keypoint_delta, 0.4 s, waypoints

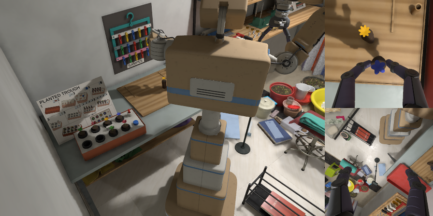R 549 599 1153, 0 100 0, -95 0 31, 126, tips 0 -74 146, 0 74 147. L 31 1021 1469, -19 95 24, 77 -1 64, 31, tips 0 24 146, 0 -24 146. Base. Camera 1127, -4 66 75, 100 5 0

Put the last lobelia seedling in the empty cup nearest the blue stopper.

R500500500 L438446486471501482505500491t500486495i500520493 B500500500
